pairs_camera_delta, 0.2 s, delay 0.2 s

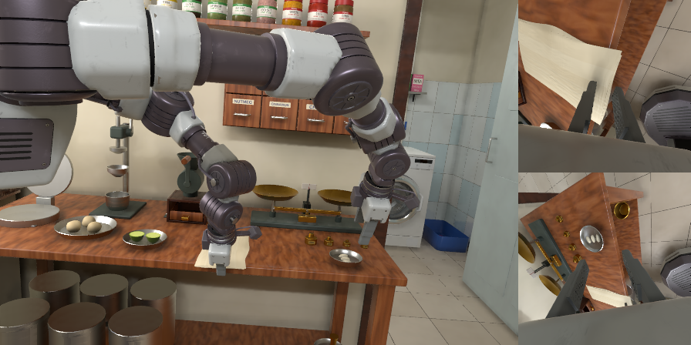R 244 140 904, -6 76 65, -5 65 -76, 57. L -94 244 967, -6 74 68, -5 67 -74, 28. Camera 438, 8 -98 -20

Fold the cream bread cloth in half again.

R: position x=+0 y=+0 z=+0 | L: position x=+0 y=-3 z=+6 rotation rx=-0.6 ry=-0.1 rz=+0.0 grip=-10
